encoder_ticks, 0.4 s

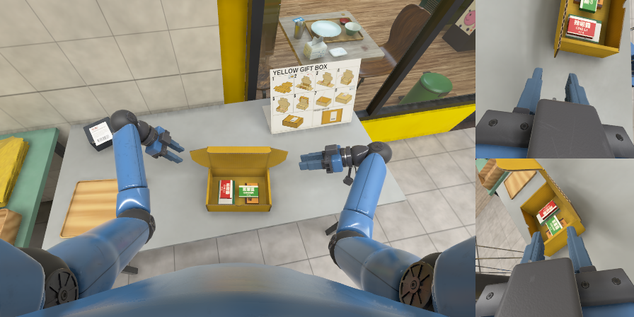R joints 28 14 83 63 -111 -68, 498 -229 992, 12 88 -46, 87 -32 -38, 36. L joints 16 21 83 35 -110 -95, 541 223 966, 0 -56 -83, -100 0 0, 36. Torso joints 773. Base. Camera 98 0 1683, 51 0 -86, 1 -100 0
2370,2207,2989,2768,784,1270,36,2230,2282,2997,2445,793,966,36,773,0,0,2048

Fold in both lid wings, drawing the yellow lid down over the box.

2324,2228,3025,2624,781,1081,36,2230,2282,2997,2445,793,966,36,773,0,0,2048
